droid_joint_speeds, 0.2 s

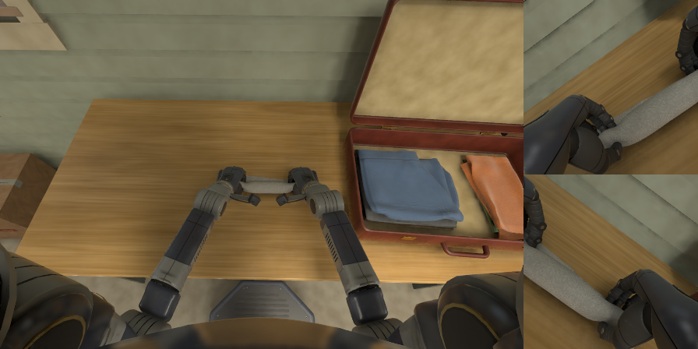R joints -5 -3 -7 82 2 -32 6, 477 -98 820, 15 14 -98, 98 11 16, 24, tips 15 28 124, 21 67 125, 4 68 125, -13 67 121, -28 69 109. L joints -19 -3 1 82 -6 -32 18, 476 78 822, 16 -14 -98, -98 9 -18, 17, tips 16 -35 122, 21 -66 125, 4 -67 125, -13 -64 121, -28 -66 109. Torso joints 717. Base. Head 1 60. Camera 98 1 1561, 50 1 -87, 2 -100 0

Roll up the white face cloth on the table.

[0.00, 0.07, -0.01, -0.02, 0.02, -0.16, 0.02, 0.72, 0.002, -0.005, 0.000, 0.005, 0.002, 0.001, 0.000, -0.005, 0.000, 0.000, 0.000, 0.000, 0.000, 0.000, 0.000, 0.01, 0.05, 0.01, 0.00, 0.09, -0.14, -0.08, 0.99, 0.001, -0.007, 0.000, 0.000, 0.009, 0.000, 0.000, 0.006, 0.002, 0.000, 0.008, 0.000, 0.000, 0.007, 0.000, 0.000, 0.000, 0.000, 0.00, 0.00, 0.00]
